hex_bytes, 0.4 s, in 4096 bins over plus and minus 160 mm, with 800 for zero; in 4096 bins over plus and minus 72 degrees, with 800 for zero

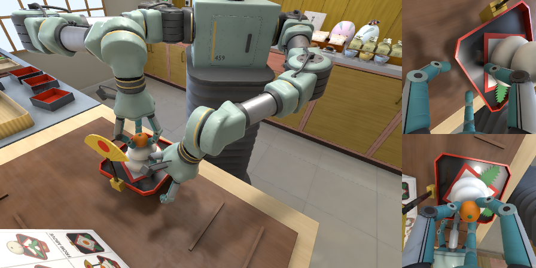R -141 352 398, -1 100 0, 74 1 67, 33, tips 0 -24 146, 26 7 145, -15 16 145. L -73 435 336, -42 88 20, -79 -47 39, 73, tips 0 40 146, 41 -24 146, -40 -23 147. Base. Camera 515, 3 63 78, 100 -5 0

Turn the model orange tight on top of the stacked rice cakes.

8057F7801802804301DF58008008007E78167F57E77E280580B80A7B480080080062880084F7F5800800800800800800800800800
